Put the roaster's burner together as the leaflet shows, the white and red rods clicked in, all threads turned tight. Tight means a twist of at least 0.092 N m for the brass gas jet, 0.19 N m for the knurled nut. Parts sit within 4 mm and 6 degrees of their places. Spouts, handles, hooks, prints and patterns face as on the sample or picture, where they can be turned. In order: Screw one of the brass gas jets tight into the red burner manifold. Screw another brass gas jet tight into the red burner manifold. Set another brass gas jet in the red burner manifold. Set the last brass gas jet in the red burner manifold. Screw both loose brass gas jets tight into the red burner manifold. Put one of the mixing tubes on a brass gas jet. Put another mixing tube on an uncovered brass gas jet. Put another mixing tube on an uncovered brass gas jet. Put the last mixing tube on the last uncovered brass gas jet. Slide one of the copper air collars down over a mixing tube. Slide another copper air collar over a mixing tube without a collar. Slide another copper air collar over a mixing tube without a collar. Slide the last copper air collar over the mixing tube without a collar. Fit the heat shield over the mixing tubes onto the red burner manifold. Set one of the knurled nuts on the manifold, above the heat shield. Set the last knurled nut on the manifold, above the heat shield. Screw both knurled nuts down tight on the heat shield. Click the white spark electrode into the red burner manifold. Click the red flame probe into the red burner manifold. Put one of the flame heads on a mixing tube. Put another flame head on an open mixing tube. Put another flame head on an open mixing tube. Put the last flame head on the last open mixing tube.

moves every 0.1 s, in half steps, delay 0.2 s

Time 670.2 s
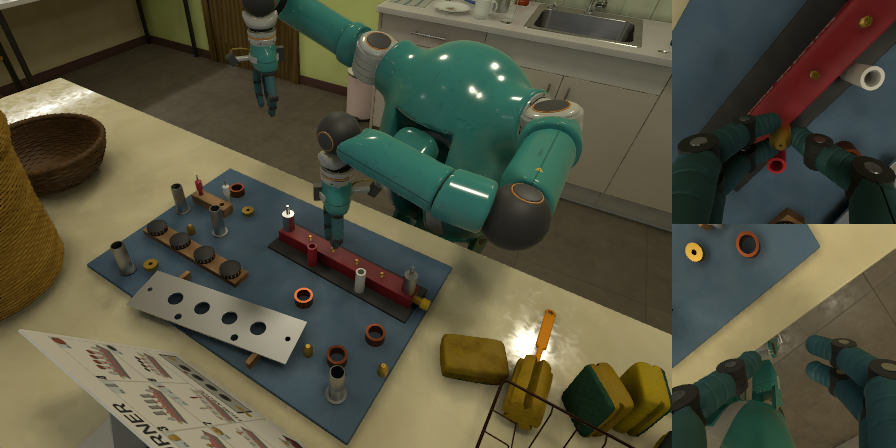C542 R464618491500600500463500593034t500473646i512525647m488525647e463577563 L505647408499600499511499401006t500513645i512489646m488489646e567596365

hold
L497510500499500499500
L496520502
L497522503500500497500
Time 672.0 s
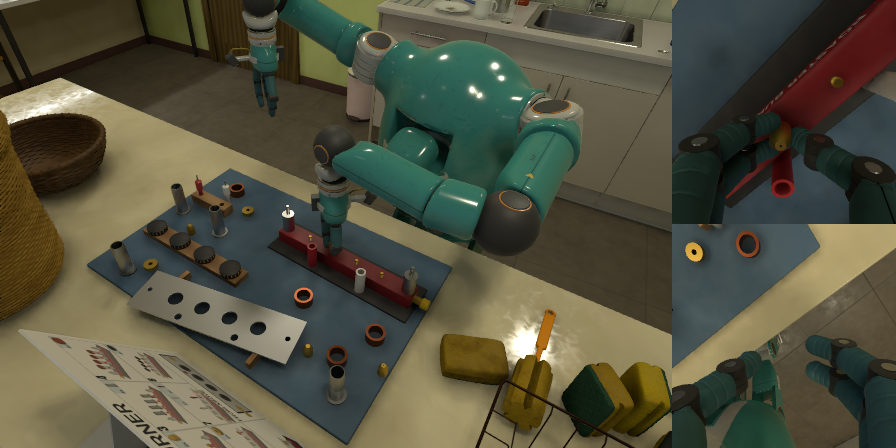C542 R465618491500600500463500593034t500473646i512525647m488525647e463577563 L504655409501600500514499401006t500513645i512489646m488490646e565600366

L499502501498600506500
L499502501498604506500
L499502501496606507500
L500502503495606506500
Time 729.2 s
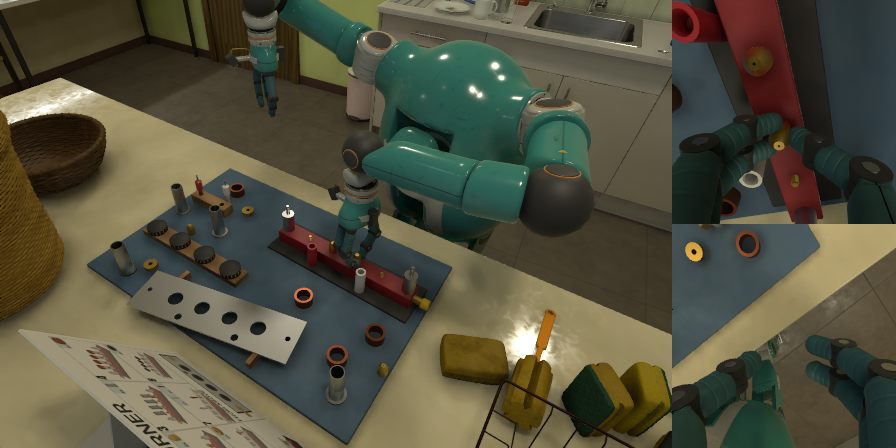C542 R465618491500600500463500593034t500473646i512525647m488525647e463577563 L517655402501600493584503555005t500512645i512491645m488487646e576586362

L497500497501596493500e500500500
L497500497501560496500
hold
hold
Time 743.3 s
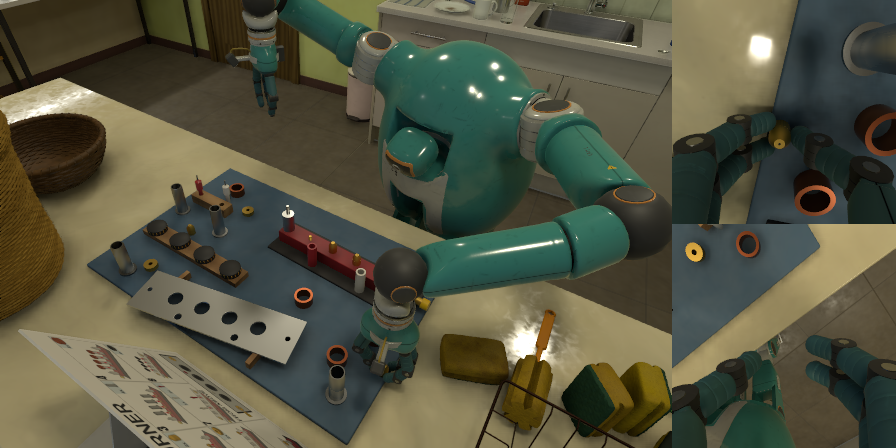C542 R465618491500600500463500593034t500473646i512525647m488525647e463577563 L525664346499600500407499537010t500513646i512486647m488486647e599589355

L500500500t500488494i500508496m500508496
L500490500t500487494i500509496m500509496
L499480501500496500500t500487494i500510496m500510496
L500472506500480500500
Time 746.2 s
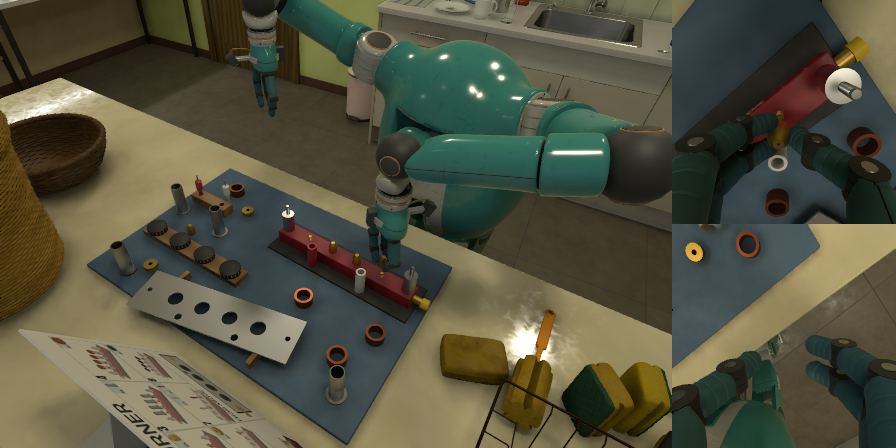C542 R465618491500600500463500593034t500473646i512525647m488525647e464577563 L528647392500600500523500403006t500511645i512487646m488488646e594570361

L501518499
L500512500
L500510500
L500510500
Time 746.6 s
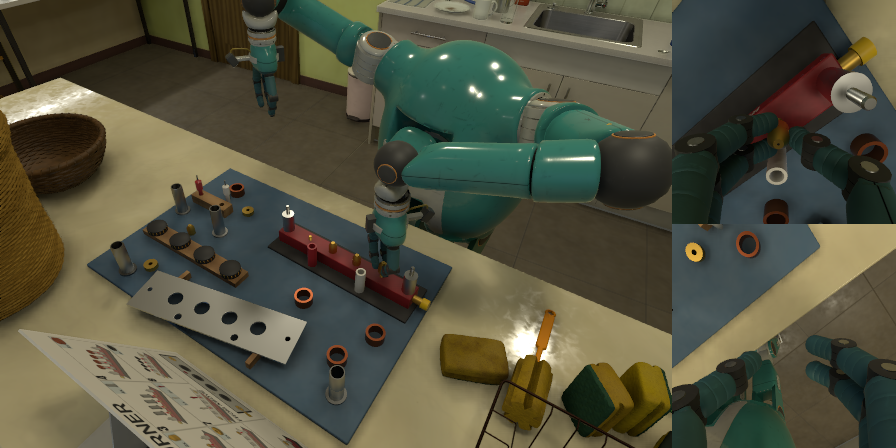C542 R464618491500600500463500593034t500473646i512525647m488525647e464577563 L529652392501600499523499403006t500511645i512487646m488488646e593572361

L500510500
L500510500
L500508500
L500506500
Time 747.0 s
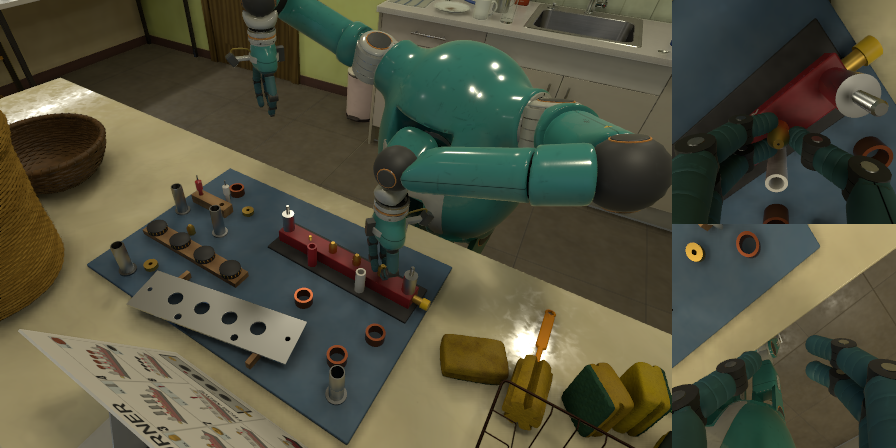C542 R465618491500600500463500593034t500473646i512525647m488525647e464577563 L529654392500600499523499403006t500511645i512487646m488488646e592573360

L500502500
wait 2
L499502501497544497500
L497502503494588498500e490500502
L497502503494602498500
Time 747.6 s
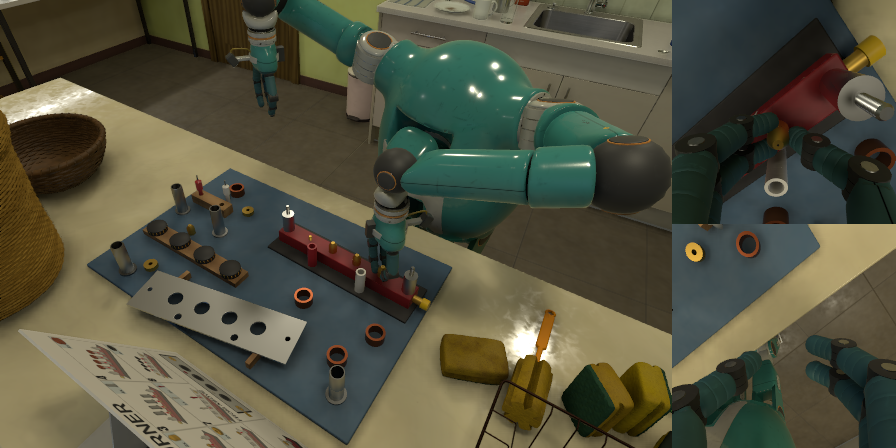C542 R465618491500600500463500593034t500473646i512525647m488525647e464577563 L529654392500600499523499403006t500511645i512488646m488488646e592574360

L497500503494604498500
L497502503493604496500
L499502504493604493500e489498503
L500502503494604492500
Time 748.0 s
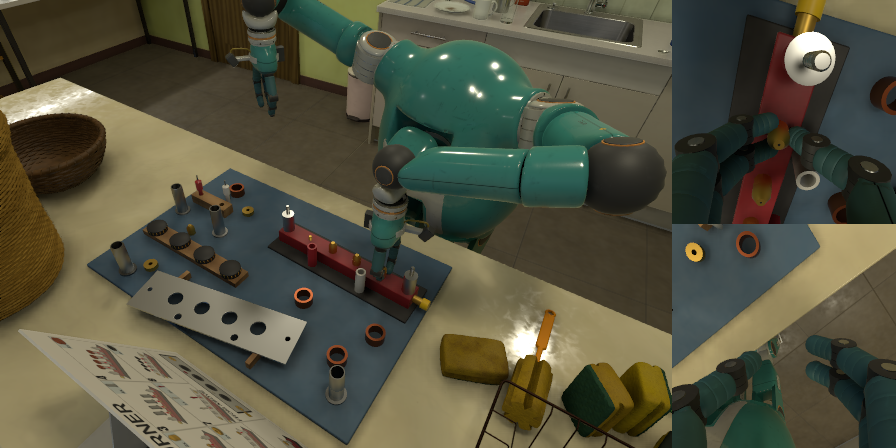C542 R464618491500600500463500593034t500473646i512525647m488525647e464577563 L528654392499600494453494412005t500511645i512488646m488488646e590574360

L500502503498604490500
L500502503498604490500
L501502501498604490500e496504502
L501502501499604489500
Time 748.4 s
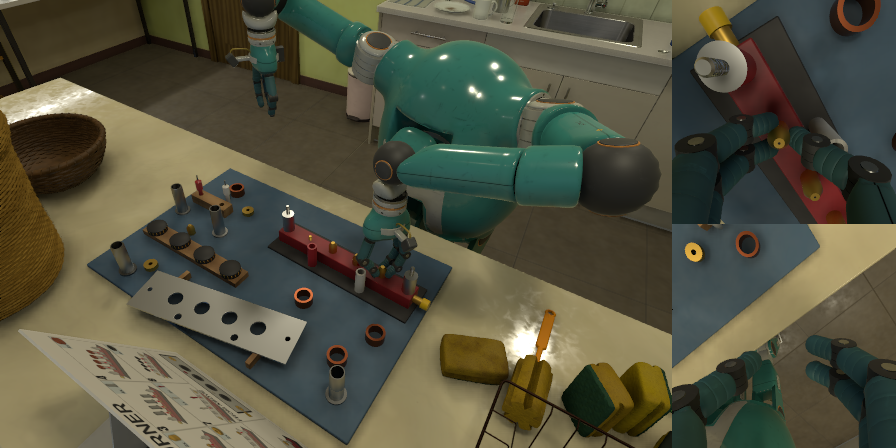C542 R464618491500600500463500593034t500473646i512525647m488525647e463577563 L527655393498600490404496471006t500511645i512487646m488489645e589575360

L501502501499604489500i500510496m500507498
L501502501498604490500
L503500500498604490500e500500500
L503502500499604489500
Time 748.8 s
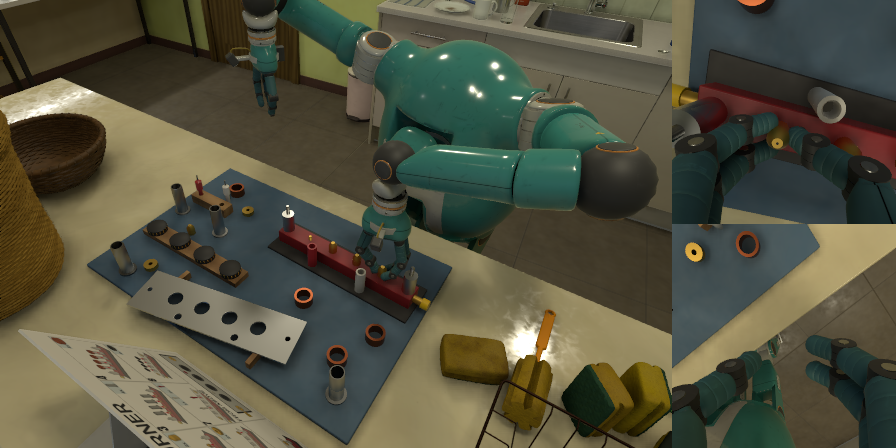C542 R464618491500600500463500593034t500473646i512525647m488525647e464577563 L528655394498600491412503547005t500510645i512487646m488489646e589576360

L503502500499604489500
L504500498500602492500
L504500498500604492500e506500500
L503502497498604490500
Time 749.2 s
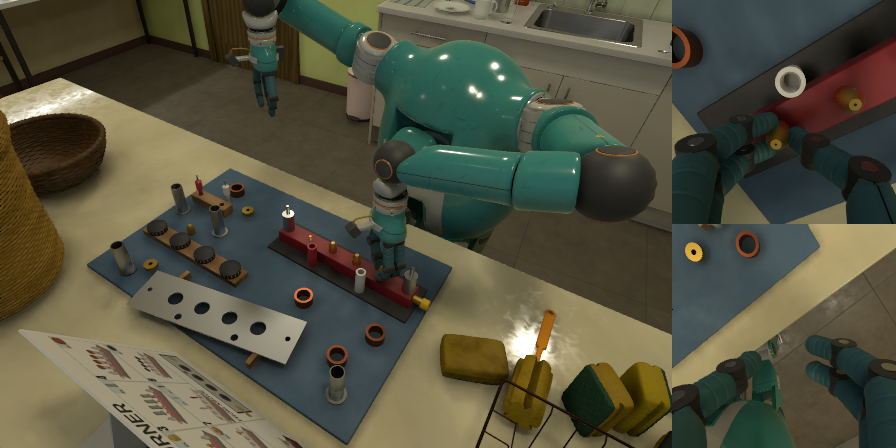C542 R464618491500600500463500593034t500473646i512525647m488525647e463577563 L528655394499600491471509595005t500510645i512487646m488488646e589577360

L503500497499604489500
L503500497499604489500
L501500496498604490500e500500500
L500500497498604490500
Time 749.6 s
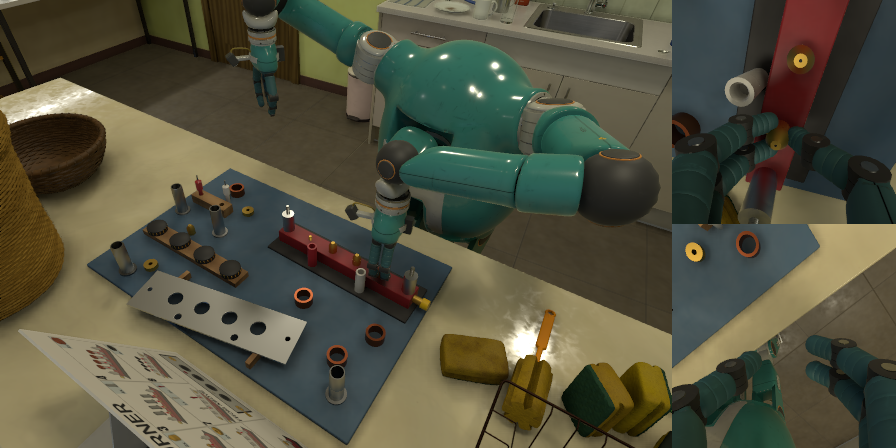C542 R465618491500600500463500593034t500473646i512525647m488525647e464577563 L529655394499600491547508588005t500510645i512487646m488488646e590578359

L500500497498596490500
L500500497500560494500
L500500500500522497500t500489495m500509496
hold
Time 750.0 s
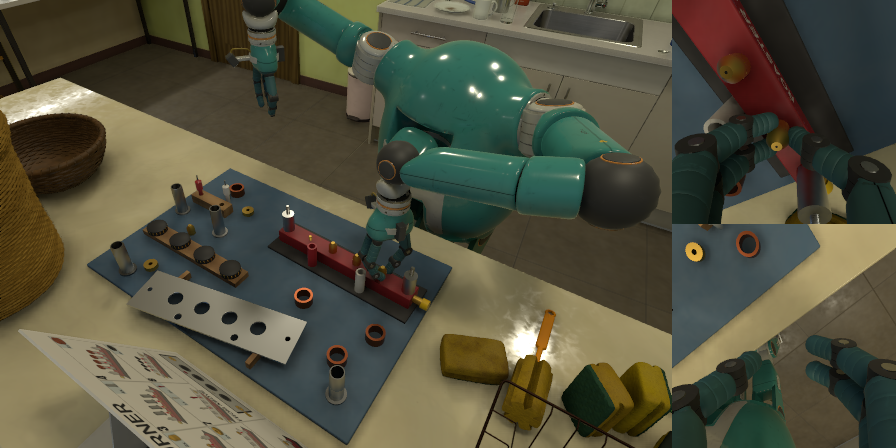C542 R465618491500600500463500593034t500473646i512525647m488525647e463577563 L530655393499600490595504531005t500510645i512487646m488488646e591579359

L499500501500500500500
R499500499t500504500i500495500m500495500
R492498488500498500500t500504499i500496499m500496499
R483498471500496500500t500515495i500488496m500488496
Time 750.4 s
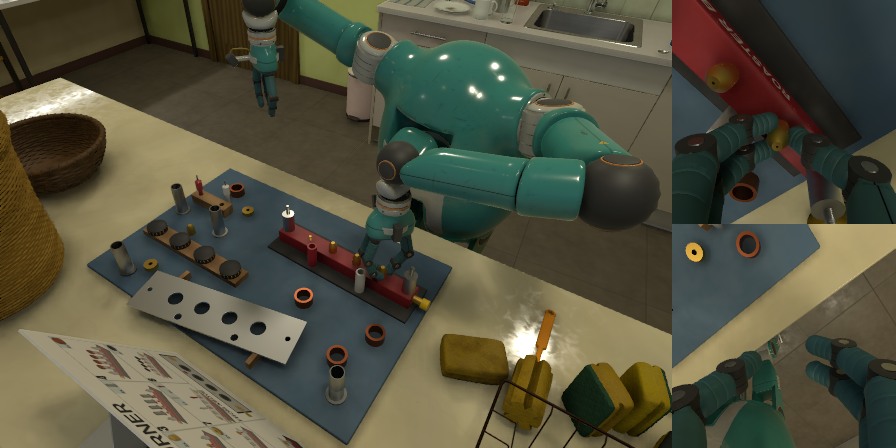C542 R465618491500600500463500593034t500474646i512525647m488525647e463577563 L530655393499600490598503521006t500510645i512488646m488488646e591579359

R466496448500494500500t500503499i500497499m500497499
R453496429500490500500t500510497i500492498m500492498
R447496418501488501500t500495503i500504502m500504502
R444498413501488501500
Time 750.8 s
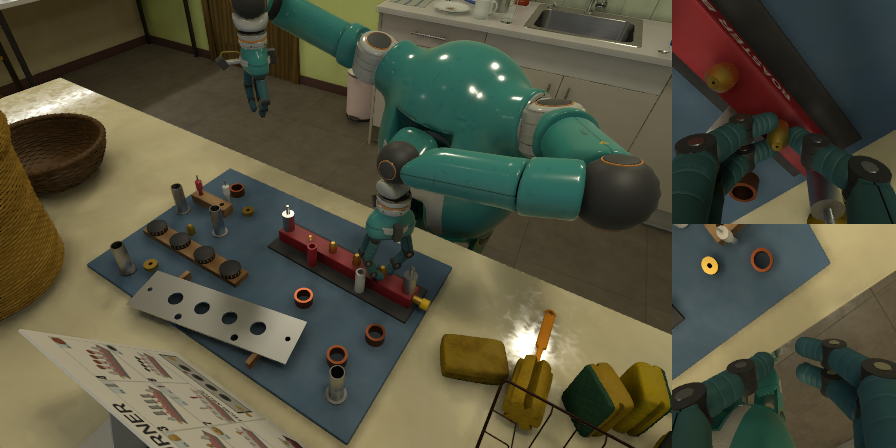C542 R459617483500600500459500591017t500483643i512517645m488517645e459578556 L530655393499600490598503522005t500510645i512488646m488488646e591579359

R444500410499488501500e479498409
R442500411499488501500i500502501m500502501e489488413
R442500411499488501500e493492408
R442508411499486501500e500488409
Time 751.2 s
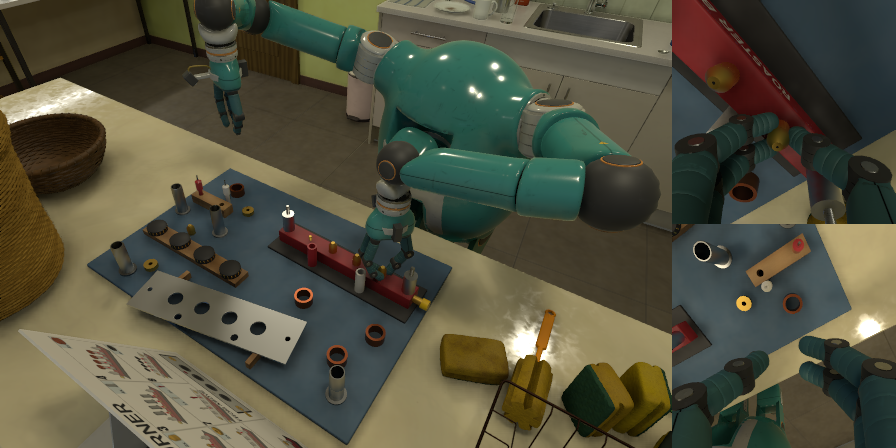C542 R447617463501600500451500587024t500479646i512520646m488520646e452581536 L530655393499600490598503522005t500511645i512488646m488488646e591579359

R446528417500486503500e502498416
R450548426499488504500e501516426
R460576443499488501500e498536445
R469588456497488500500
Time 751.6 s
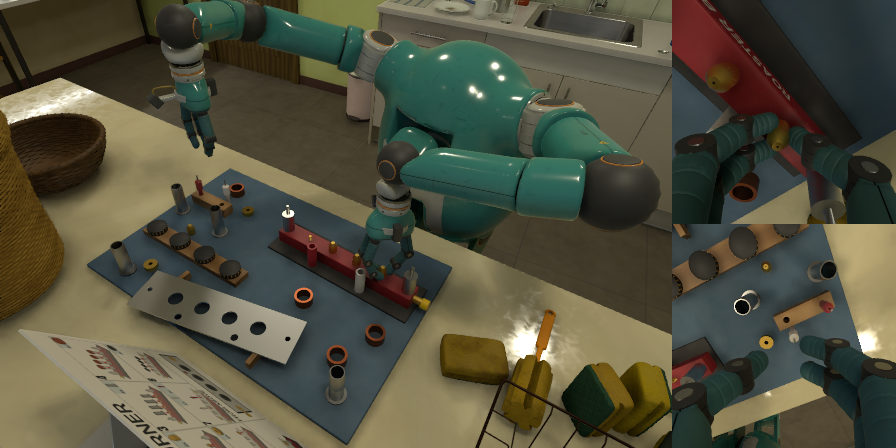C542 R435621445501600501443500582024t500479646i512520647m488520647e452579516 L530655393499600490598503522005t500511645i512488646m488488646e591579359

R475596465499488501500
R478594467499488501500
R480582471499488501500
R483568477499490501500
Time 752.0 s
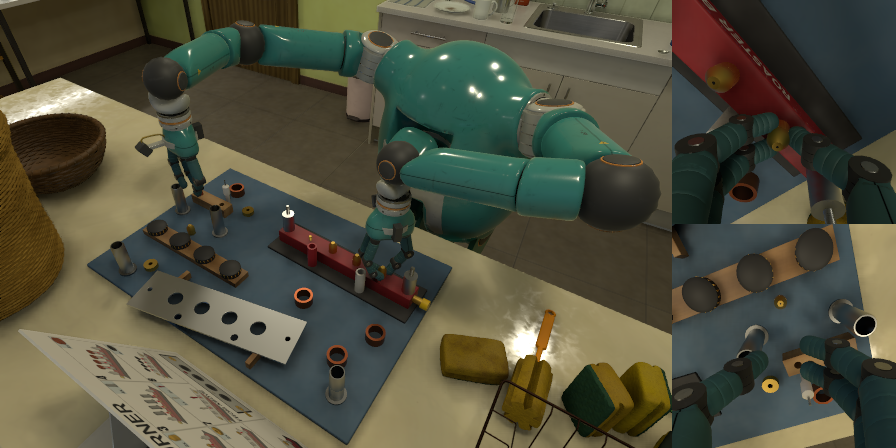C542 R428640435501600501435500576024t500479646i512520647m488520647e451588505 L530655393499600490598503522005t500511645i512488646m488488646e591579359

R491546484
R495530490500496500500
R496514496 L500500500
hold
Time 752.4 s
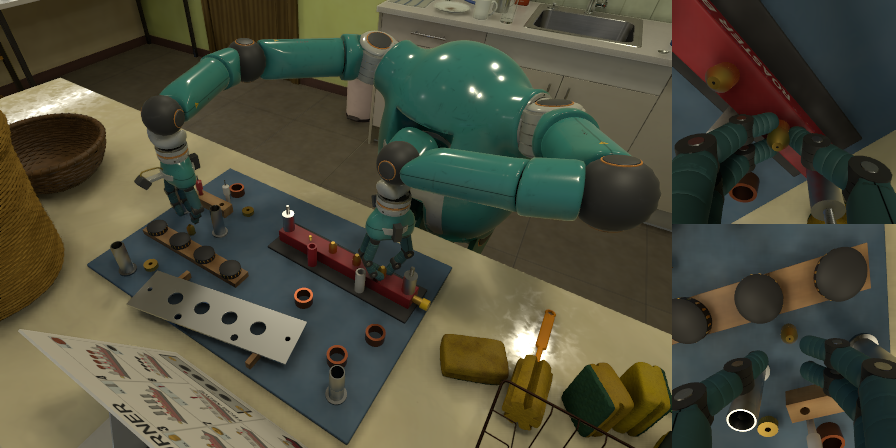C542 R425653430500600500431500573024t500479646i512520647m488520647e452596499 L530655393499600490598503522005t500511645i512488646m488488646e591579359

hold
hold
R497510500500502500500
R495520503
R495534503499504499500
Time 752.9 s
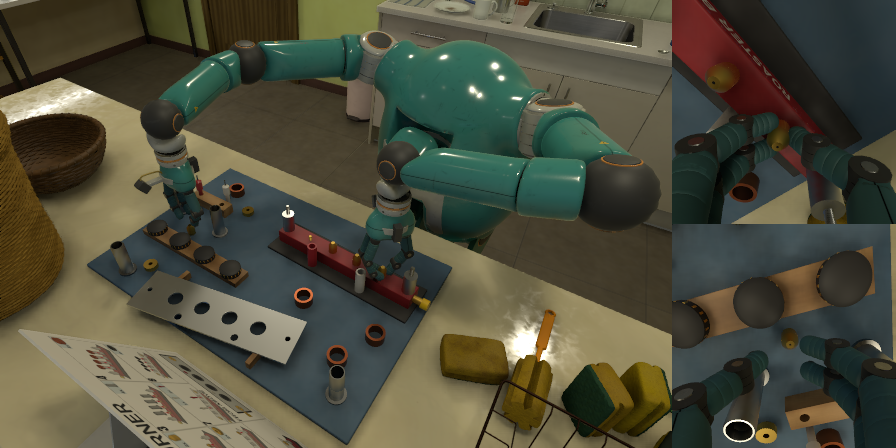C542 R425655430500600500430500572024t500479646i512520647m488520647e452597498 L530655393499600490598503522005t500511645i512488646m488488646e591579359

R496540502
R497534500499502499500
R500520500499502499500
R500508500
